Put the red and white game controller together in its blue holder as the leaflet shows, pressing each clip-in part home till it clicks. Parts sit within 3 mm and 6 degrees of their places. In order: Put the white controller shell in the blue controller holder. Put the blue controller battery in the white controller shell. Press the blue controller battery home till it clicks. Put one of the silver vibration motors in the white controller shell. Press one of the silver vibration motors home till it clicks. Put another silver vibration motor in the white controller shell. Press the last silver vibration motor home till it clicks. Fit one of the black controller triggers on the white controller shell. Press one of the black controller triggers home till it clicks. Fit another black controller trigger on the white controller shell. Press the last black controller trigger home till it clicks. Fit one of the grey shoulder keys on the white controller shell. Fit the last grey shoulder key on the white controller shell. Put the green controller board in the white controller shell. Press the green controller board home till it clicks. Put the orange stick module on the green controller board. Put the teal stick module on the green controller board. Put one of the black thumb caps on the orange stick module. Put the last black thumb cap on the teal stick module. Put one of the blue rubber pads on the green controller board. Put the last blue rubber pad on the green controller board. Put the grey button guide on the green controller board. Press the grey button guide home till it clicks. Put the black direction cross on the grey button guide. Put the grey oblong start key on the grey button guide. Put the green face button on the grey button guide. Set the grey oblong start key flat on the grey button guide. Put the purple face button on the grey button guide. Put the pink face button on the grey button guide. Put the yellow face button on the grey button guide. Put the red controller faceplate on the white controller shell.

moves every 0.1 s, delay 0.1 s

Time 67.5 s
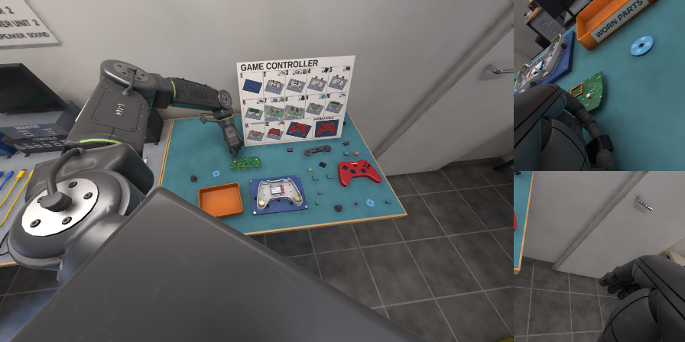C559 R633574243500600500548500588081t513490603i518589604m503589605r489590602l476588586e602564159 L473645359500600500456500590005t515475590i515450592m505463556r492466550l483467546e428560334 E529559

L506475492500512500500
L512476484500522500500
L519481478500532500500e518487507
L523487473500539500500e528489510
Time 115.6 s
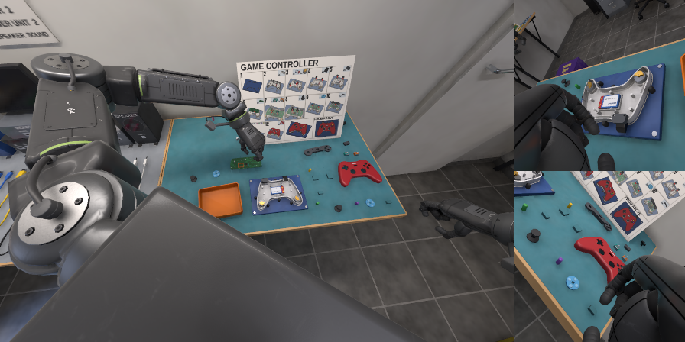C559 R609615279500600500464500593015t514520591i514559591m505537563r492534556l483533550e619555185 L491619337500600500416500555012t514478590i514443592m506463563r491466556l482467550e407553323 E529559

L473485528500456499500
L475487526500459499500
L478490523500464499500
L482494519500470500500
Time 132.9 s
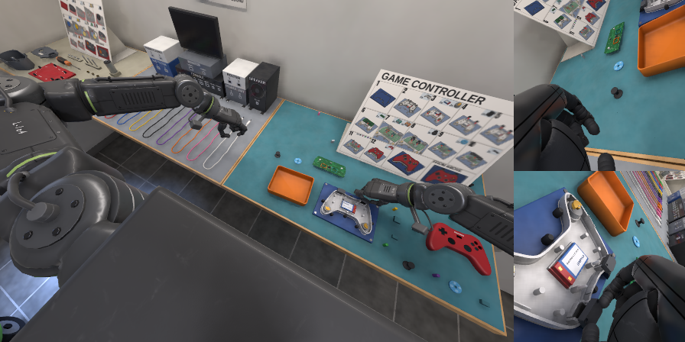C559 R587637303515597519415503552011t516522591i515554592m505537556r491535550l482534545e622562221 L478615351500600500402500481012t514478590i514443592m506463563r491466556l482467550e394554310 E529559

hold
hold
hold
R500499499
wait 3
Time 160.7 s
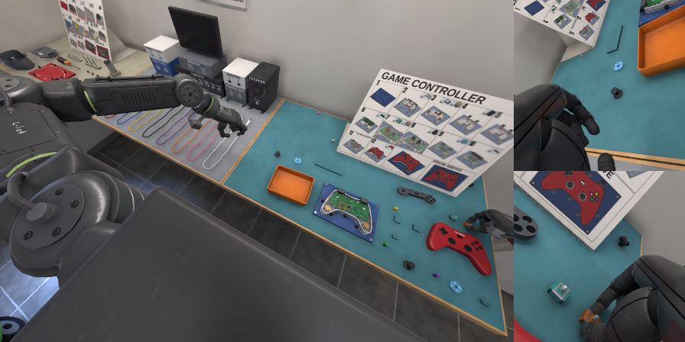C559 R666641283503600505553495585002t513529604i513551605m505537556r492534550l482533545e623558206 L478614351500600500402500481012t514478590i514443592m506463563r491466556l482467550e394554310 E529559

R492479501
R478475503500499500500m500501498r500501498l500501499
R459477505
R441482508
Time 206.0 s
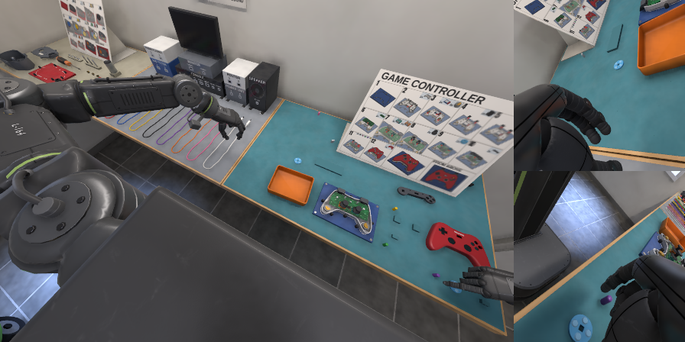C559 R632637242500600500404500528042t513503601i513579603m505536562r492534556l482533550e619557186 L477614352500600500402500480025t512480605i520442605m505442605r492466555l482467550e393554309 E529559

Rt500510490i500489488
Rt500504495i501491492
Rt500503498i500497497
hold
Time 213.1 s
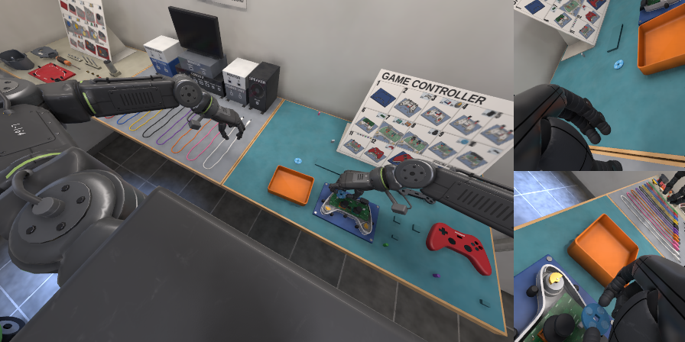C559 R565632305499600500408500538014t514520590i514556592m505536558r492534552l482534547e618560237 L477614351500600500402500480025t512480605i520442605m505442605r492466555l482467550e393554309 E529559

R500506499
R500507499e499500503
R500507499
R500506499
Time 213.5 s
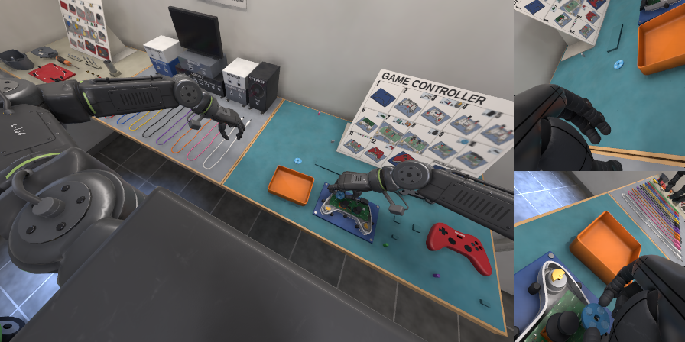C559 R565635305499600500408500538014t514520590i514556592m505536558r492534552l482534547e618561238 L477614351500600500402500480025t512480605i520442605m505442605r492466555l482467550e393554309 E529559

R500506499
R500506499
R500506498
R500506499
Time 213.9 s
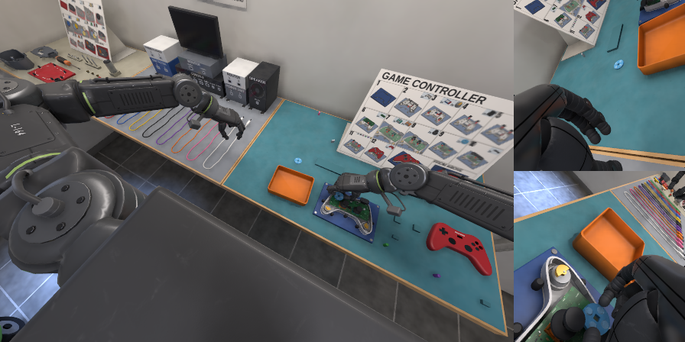C559 R565637305499600499408500538014t514520590i514556592m505536558r492534552l482534547e618562239 L477614351500600500402500480025t512480605i520442605m505442605r492466555l482467550e393554309 E529559

R500506499
R500507499
R500507499
R500506498
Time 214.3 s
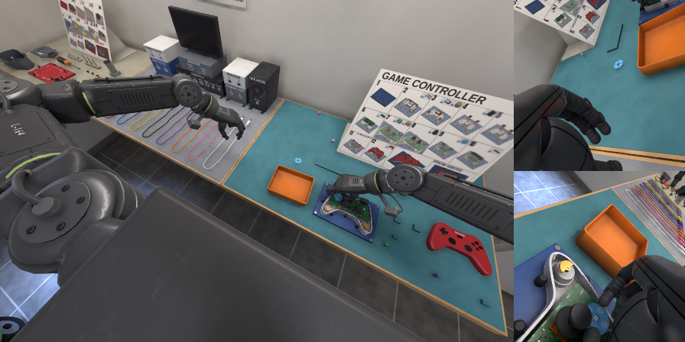C559 R565639305499600500408500538014t514519590i514556592m505536558r492534552l482534547e617563239 L477614352500600500402500480025t512480605i520442605m505442605r492466555l482467550e394554309 E529559

R500505498
R500499499
R500499499
hold
hold
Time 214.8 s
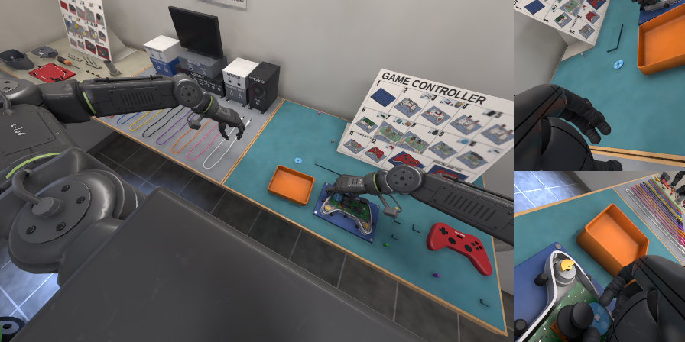C559 R565639305499600500408500538014t514519590i514556591m505536558r492534552l482534547e617563239 L477614352500600500402500480025t512480605i520442605m505442605r492466555l482467550e394554309 E529559

hold
hold
Rt500501500
R500500498t500501500i500499500
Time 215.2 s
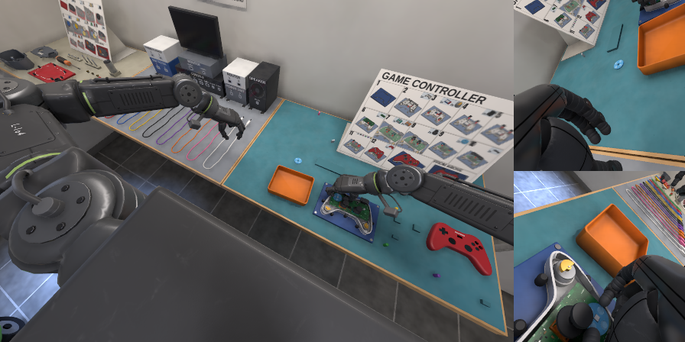C559 R565639305499600500408500538014t514519590i514556592m505536558r492534552l482534547e617563239 L477614352500600500402500480025t512480605i520442605m505442605r492466555l482467550e394554309 E529559

Rt500499500i500501500
Rt500498500i500502500
Rt500497500i500503500
R500499499
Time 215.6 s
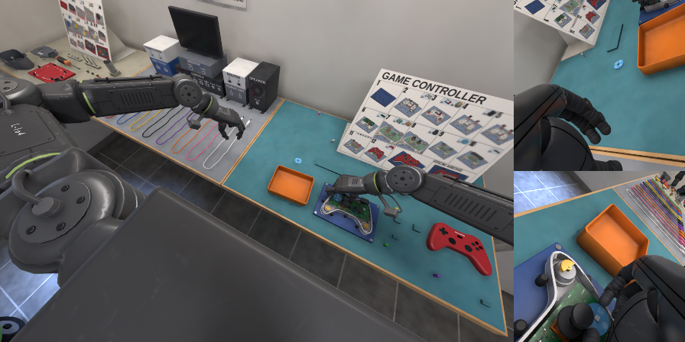C559 R565639305499600500408500538016t514518591i514557592m505536558r492534552l482534547e617563239 L477614351500600500402500480025t512480605i520442605m505442605r492466555l482467550e393554309 E529559

Rt500500499i500503500m500500502r500500501l500500501
Rt500501500m500500503r500500502
Rt500501500m500500503l500499502
Rm500500502r500500502l500499502
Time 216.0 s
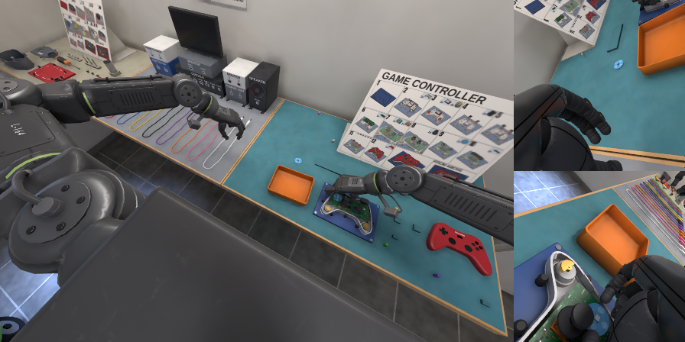C559 R565639305499600500408500538018t514518591i514561592m505536561r492534553l482533548e617563239 L477614351500600500402500480025t512480605i520442605m505442605r492466555l482467550e393554309 E529559

R500498499r500500502l500500501
R500495499l500500501
R500490499500501500500
R498482503500503500500m500500501
R494475509500506500500
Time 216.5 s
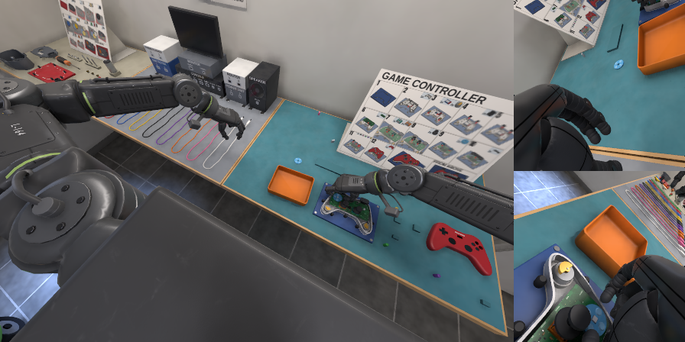C559 R565636305500600499408500539018t514518591i514561592m505536562r492534555l482533550e618562238 L477614351500600500402500480025t512480605i520442605m505442605r492466555l482467550e393554309 E529559

R485474522500513500500
R476479535500521500500e487478532
R469488547501527500500
R465495554501531500500
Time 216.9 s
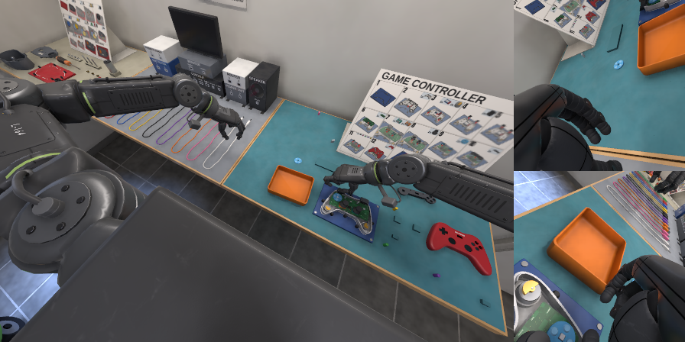C559 R560630313500600499415500553018t514518591i514561592m505536563r492534555l482533550e614555247 L477614352500600500402500480025t512480605i520442605m505442605r492466555l482467550e393554309 E529559

R462501556501532500500
R462505556501532500500
R464508552502530500500
R468511548502528500500
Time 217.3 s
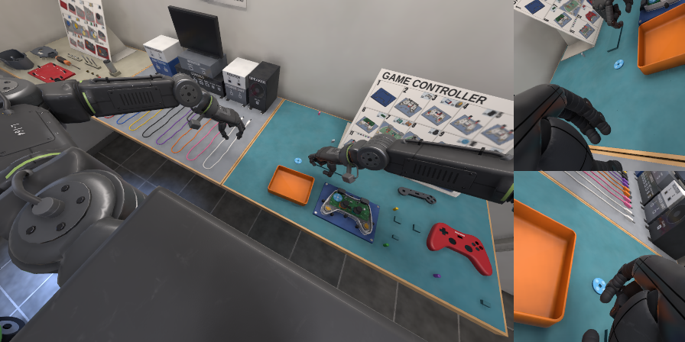C559 R548630332500600498439501580018t514518591i514561592m505536563r492534555l482533550e602551264 L477614351500600500402500480025t512480605i520442605m505442605r492466555l482467550e394554308 E529559

R474515539502523500500
R481518530502518500500
R488518518502512500500
R493515509
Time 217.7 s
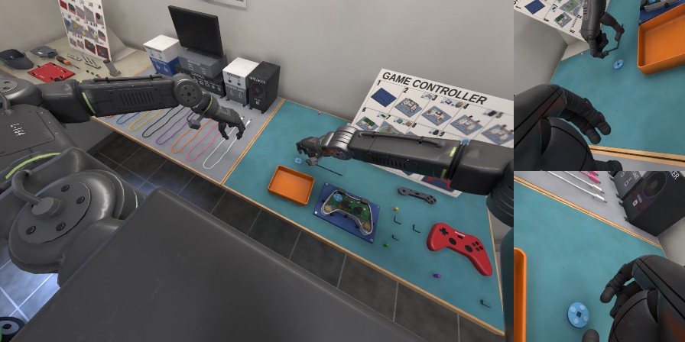C559 R540635344500600499461501592018t514518591i514561592m505536563r492534555l482533550e592558273 L477614351500600500402500480025t512480605i520442605m505442605r492466555l482467550e394554308 E529559

R497510503
hold
hold
hold
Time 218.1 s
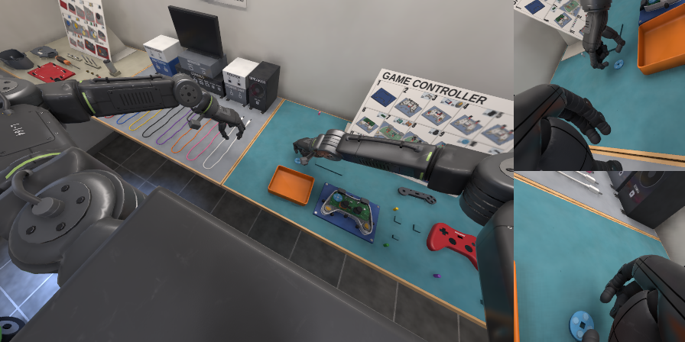C559 R538639346500600500465500594018t514518591i514561592m505536563r492534555l482533550e591560273 L477614351500600500402500480025t512480605i520442605m505442605r492466555l482467550e394554308 E529559

hold
R501504499t499496500i499504500
R501508499500499500500
R501513498
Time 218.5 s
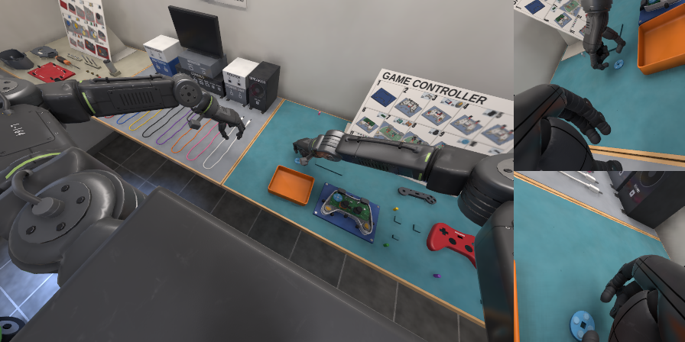C559 R539640346500600500464500593023t513515591i514564592m505536563r492534555l482533550e590561273 L477614351500600500402500480025t512480605i520442605m505442605r492466555l482467550e394554308 E529559

R500515498t500499500e498517498
R500514498
R501511498
hold
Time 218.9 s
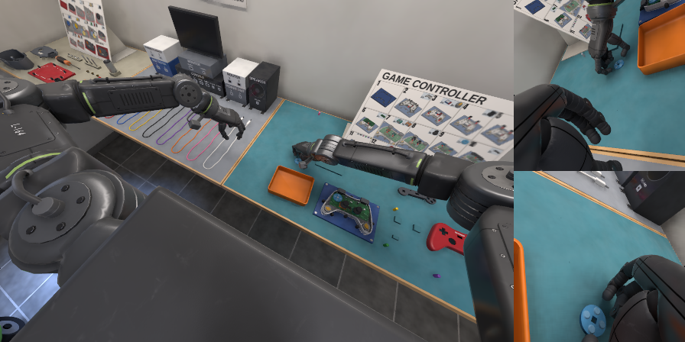C559 R539645346500600500464500593024t513514591i513565592m505536563r492534555l482533550e590566273 L477614351500600500402500480025t512480605i520442605m505442605r492466555l482467550e394554308 E529559

hold
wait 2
R500500499t501505500i501495500
R500501499
Ri500495500
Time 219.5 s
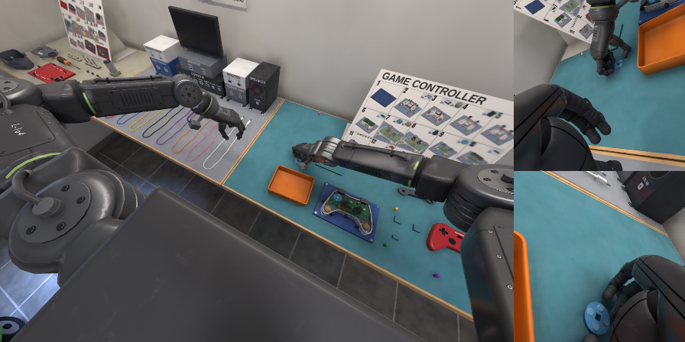C559 R539645346500600500464500593021t514516591i514562592m505536563r492534555l482533550e590567273 L477614351500600500402500480025t512480605i520442605m505442605r492466555l482467550e394554309 E529559

Rt500502500i500495500
Ri501495500
Rt500502500i501495500
Ri500500501
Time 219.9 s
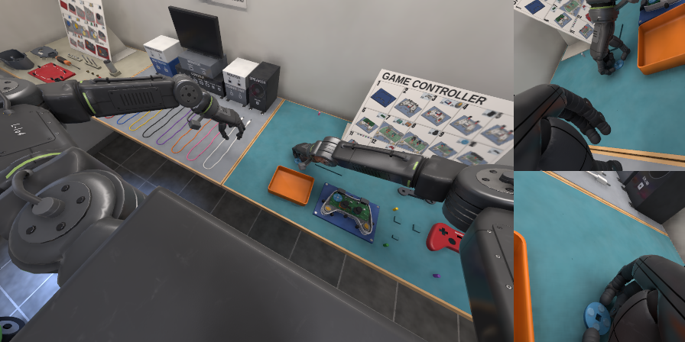C559 R539646346500600500464500593015t514519591i514557591m505536563r492534555l482533550e590567273 L477615351500600500402500480025t512480605i520442605m505442605r492466555l482467550e394554309 E529559

R500501498t500501499i500499499m500500499r500500499
Rm500500498r500500498l501500498
Rm500500497
Ri500498500r500500498
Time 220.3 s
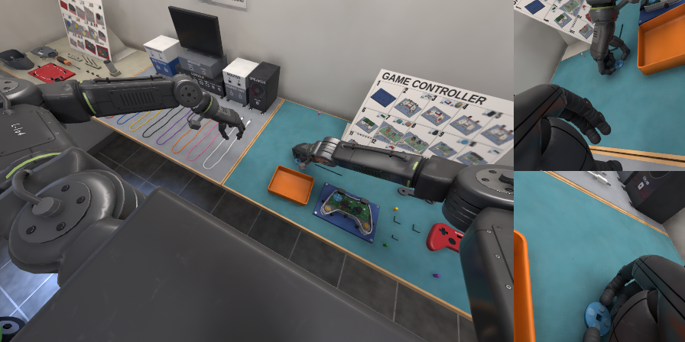C559 R539646346500600500464500593015t514519590i514557591m505536560r492534553l482533548e590567273 L477614351500600500402500480025t512480605i520442605m505442605r492466555l482467550e394554309 E529559

hold
Rm500500498l500501499
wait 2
R500497499
R500493498
R501485498
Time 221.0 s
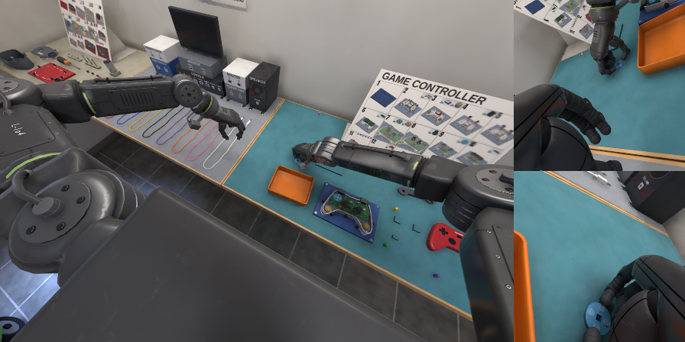C559 R538645346500600500464500593014t514519590i514557591m505536558r492534552l482534547e590567273 L477615351500600500402500480025t512480605i520442605m505442605r492466555l482467550e394554309 E529559

R502476496t500501500i500498500r500501499
R507468491500498500500
R514464484500495500500
R523467473500492500500t500502500i500497499e529470479
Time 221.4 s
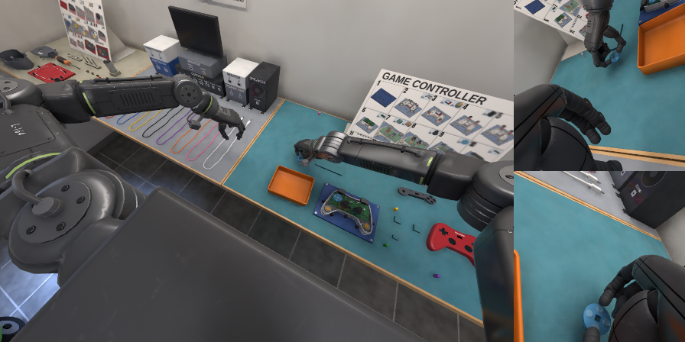C559 R541636344500600500462500593014t514520590i514557592m505536558r492535552l482534547e594561271 L477614351500600500402500480025t512480605i520442605m505442605r492466555l482467550e394554308 E529559

R531474464500488500500
R536483457499486500500
R540490453499485500500
R541494452499485500500
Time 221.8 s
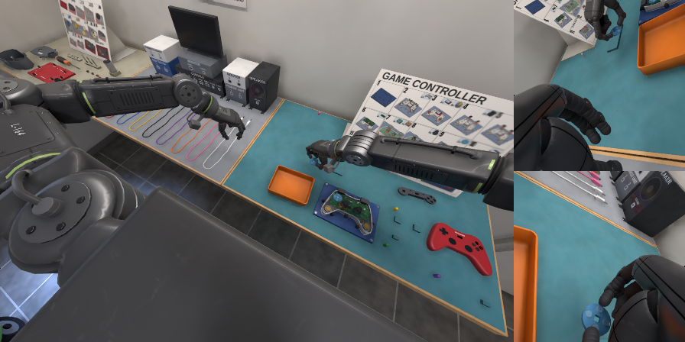C559 R551629332501600500449500586014t514520591i514556592m505536558r492535552l482534547e606552260 L477614351500600500402500480025t512480605i520442605m505442605r492466555l482467550e394554309 E529559

R541496451499484500500e530487456
R541497451499484501500
R541496451500484501500
R541497451500484501500
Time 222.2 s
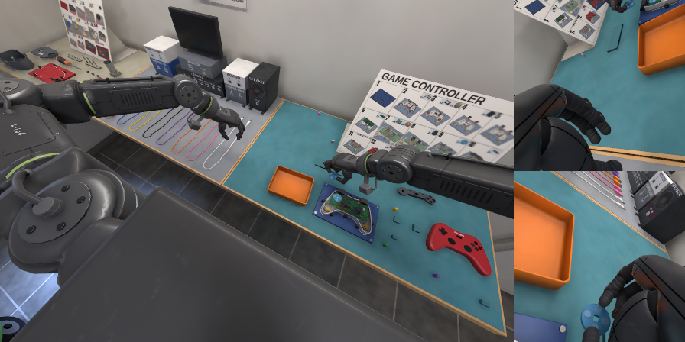C559 R565629317500600500435500576013t514520591i514556592m505536558r492535552l482534547e616550244 L477615351500600500402500480025t512480605i520442605m505442605r492466555l482467550e394554309 E529559

R540497451499484500500
R538498454499485500500
R535500458499487500500t500502499i500498500
R530503465499489500500i500498500
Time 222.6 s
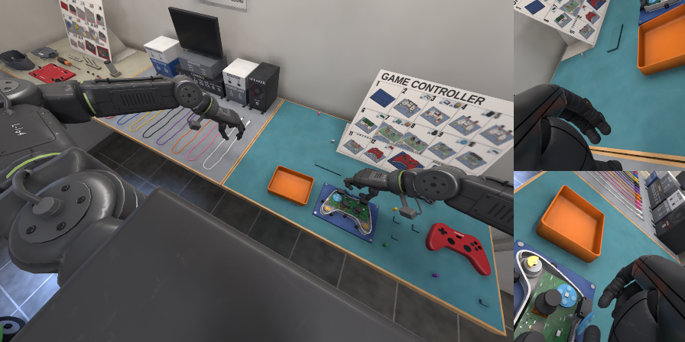C559 R577628302500600501423500564011t514522590i515554591m505536558r492535552l482534547e622554226 L477615352500600500402500480025t512480605i520442605m505442605r492466555l482467550e393554309 E529559

R499499500500500500500t500502500i500499501m500500504r500499504l500499503
Rt500504501i500496501
Rt500504500i500496500
R495499505t500504500i500495500
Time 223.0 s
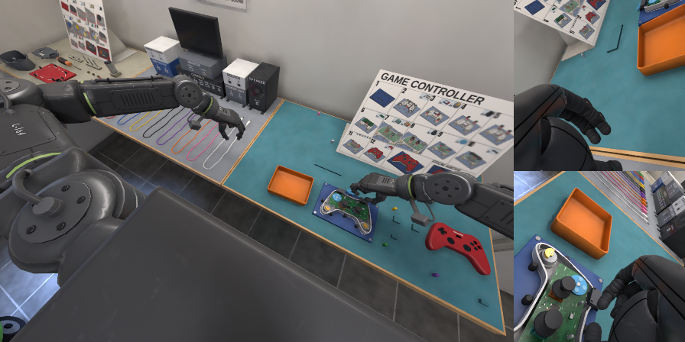C559 R577628302500600500423500564005t514526591i515550592m505536562r492534555l482533550e622555225 L477615352500600500402500480025t512480605i520442605m505442605r492466555l482467550e394554309 E529559

Rt500503500i500495500
Rt500503500i500495500
Ri501495500
Rt500504500i501496499
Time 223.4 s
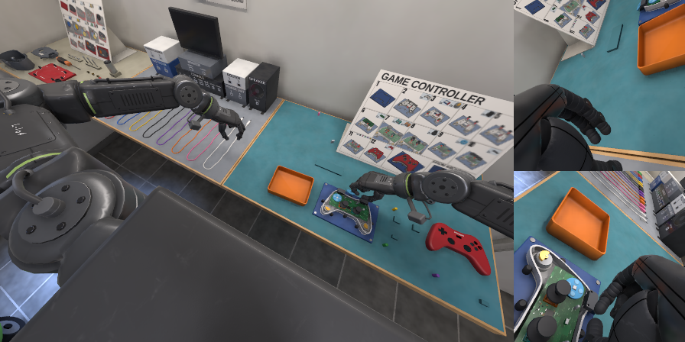C559 R577628303500600500423500564000t514529591i516545592m505536562r492534555l482533550e622555226 L477615352500600500402500480025t512480605i520442605m505442605r492466555l482467550e393554309 E529559

R500500500t501500500i499505500
R502501505500499500500t500493500i498512499
R505502512500497500500t499487500i497517500
R509506521500495500500t498485500i498516500e495506520
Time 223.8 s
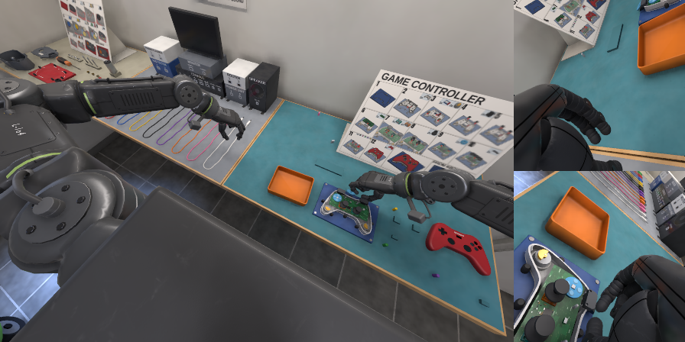C559 R578628304500600500423500563009t514524591i514555591m505536562r492534555l482533550e622555228 L477615352500600500402500480025t512480605i520442605m505442605r492466555l482467550e394554309 E529559

R511509528500493500500t499490500
R510511526500494501500
R507511518
R504508509501498500500
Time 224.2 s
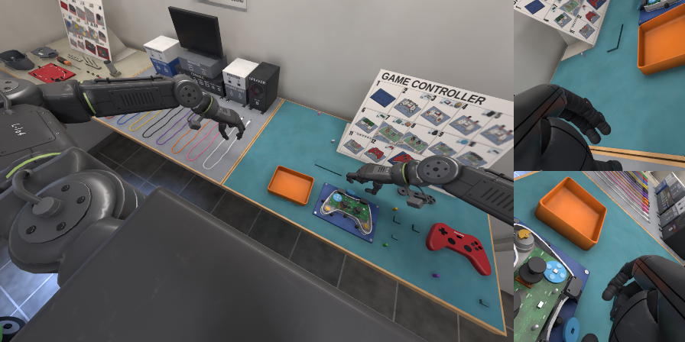C559 R581632312499600500419500558024t513514591i513565592m505536562r492534555l482533550e619559235 L477615351500600500402500480025t512480605i520442605m505442605r492466555l482467550e393554309 E529559

hold
hold
hold
hold
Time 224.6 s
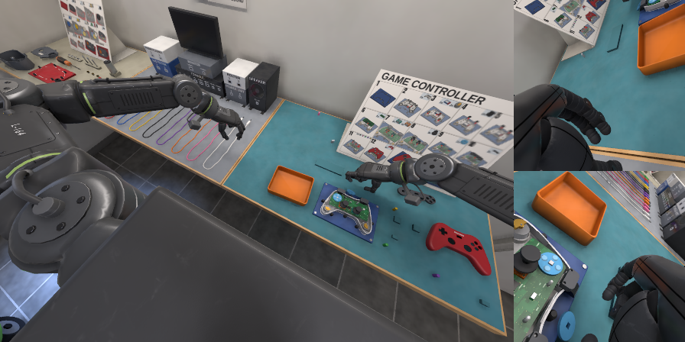C559 R581633314500600501418500557024t514514591i513565592m505536562r492534555l482533550e619560236 L477615351500600500402500480025t512480605i520442605m505442605r492466555l482467550e393554309 E529559

Ri500501501
Rt500497506i499505507
Rt501489512i499514512
Rt502481512i500517511
Rt502480506i501516504
Rt499487501i501509500
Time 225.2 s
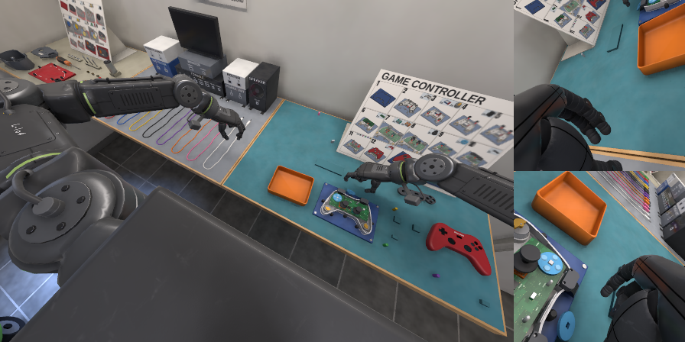C559 R581633314500600501418500557047t515499603i512582605m505536562r492534555l482533550e619560236 L477615351500600500402500480025t512480605i520442605m505442605r492466555l482467550e393554309 E529559

hold
Rt498497500i500502500
hold
Rt499499500
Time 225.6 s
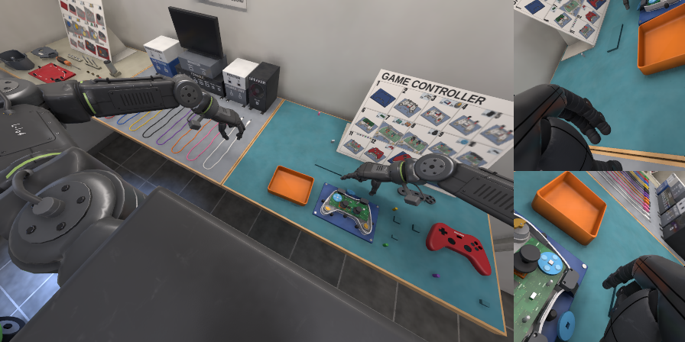C559 R581633314500600501418500557060t513490603i513589604m505536562r492534555l482533550e619560236 L477615351500600500402500480025t512480605i520442605m505442605r492466555l482467550e393554309 E529559

hold
Rt500510501i500495501
Rt500512501i500490501
Rt500511501i500489501
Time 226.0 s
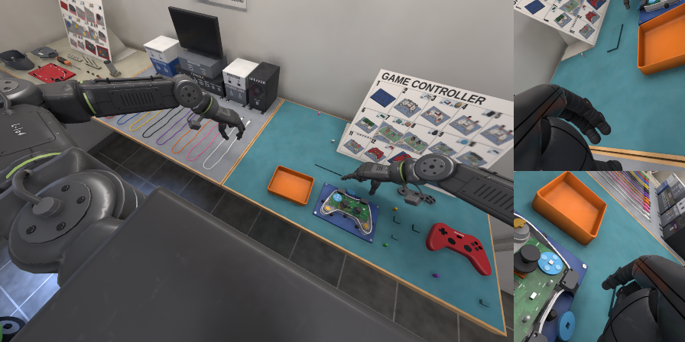C559 R581633314500600501418500557050t513497604i513583605m505536562r492534555l482533550e619560236 L477615351500600500402500480025t512480605i520442605m505442605r492466555l482467550e393554309 E529559

Rt500511500i500487500
Rt500512500i500487500
Rt500512500i500487500
Rt500503500i500497500
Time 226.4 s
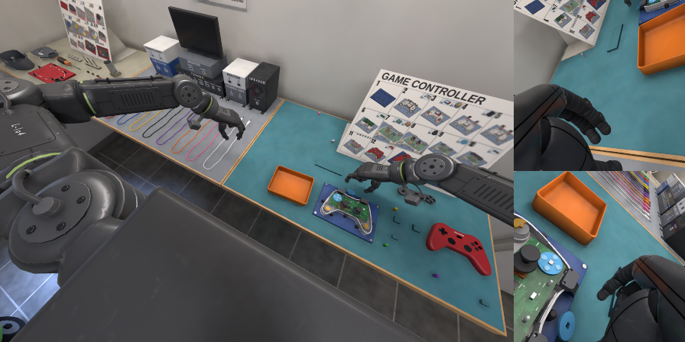C559 R581633314500600501418500557029t513511605i513567605m505536562r492534555l482533550e619560236 L477615351500600500402500480025t512480605i520442605m505442605r492466555l482467550e393554309 E529559

Rt500503500i500497500m500500499r500500498l500500499
Rt500501500i500498500m500500501r499500500l500500501
Rt500503500l500500501
Rt500501500i500498500m500500501r500500501l500500501
Rt500503500i500496500m500500498r500500499l500500498
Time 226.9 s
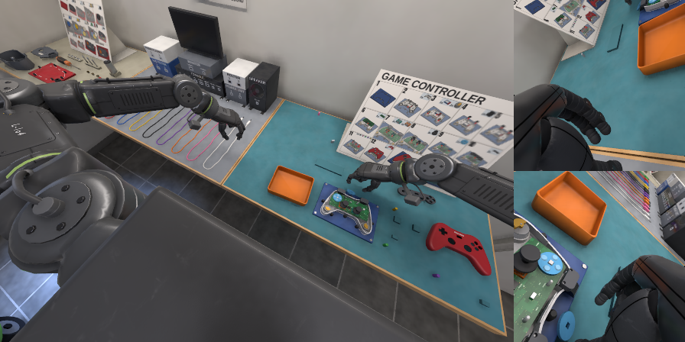C559 R581633314500600501418500557024t513514605i513564605m505536563r491534555l482533551e619560236 L477615351500600500402500480025t512480605i520442605m505442605r492466555l482467550e393554309 E529559

R499500498t500501500i500499500m500501500r501500500l500500499
R499502498501498499500t500504500i500497500m500500499r500500499
R499504497503496499500t500501500i500501500m500500501r500500501
R499506496505494498500
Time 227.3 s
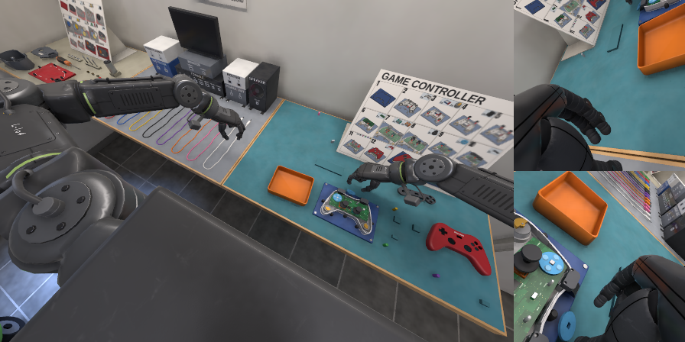C559 R581633313501600502417500556020t513516605i513561605m505536562r492534555l482533549e619560236 L477615351500600500402500480025t512480605i520442605m505442605r492466555l482467550e393554309 E529559

R498509495506493498500
R498513495505493498500
R499515496504495498500
R500517497
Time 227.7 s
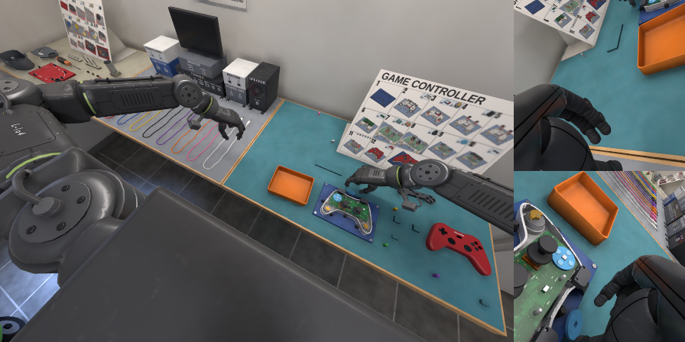C559 R581637313502600507413498549021t513516605i513563605m505536562r492534556l482533549e619563235 L477615351500600500402500480025t512480605i520442605m505442605r492466555l482467550e393554309 E529559

R500515498
R500512498501499500500
R500508499
hold
